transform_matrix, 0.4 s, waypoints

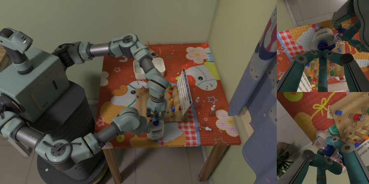R 555 116 136, 1 40 -92, 47 81 35, 28, tips 0 28 102, 19 5 151, -18 4 150. L 601 178 190, 0 0 -100, -68 -74 0, 0, tips 0 7 146, 6 -5 148, -8 -5 147. Base. Camera 836 -369 1102, -33 54 -77, 87 48 -3
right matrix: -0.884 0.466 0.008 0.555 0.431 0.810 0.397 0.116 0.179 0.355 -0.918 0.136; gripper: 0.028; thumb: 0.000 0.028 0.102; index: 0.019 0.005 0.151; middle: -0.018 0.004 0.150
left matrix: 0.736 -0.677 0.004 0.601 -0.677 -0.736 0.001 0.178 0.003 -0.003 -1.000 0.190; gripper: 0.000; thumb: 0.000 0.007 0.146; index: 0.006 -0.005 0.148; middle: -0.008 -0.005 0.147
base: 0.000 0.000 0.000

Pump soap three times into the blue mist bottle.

right matrix: -0.884 0.467 0.007 0.555 0.431 0.811 0.397 0.116 0.180 0.354 -0.918 0.134; gripper: 0.014; thumb: 0.000 0.028 0.101; index: 0.000 0.001 0.143; middle: 0.000 0.001 0.143
left matrix: 0.736 -0.677 -0.001 0.601 -0.677 -0.736 0.002 0.178 -0.002 -0.001 -1.000 0.170; gripper: 0.033; thumb: 0.000 -0.017 0.128; index: -0.026 0.015 0.116; middle: 0.024 0.014 0.118
base: 0.000 0.000 0.001
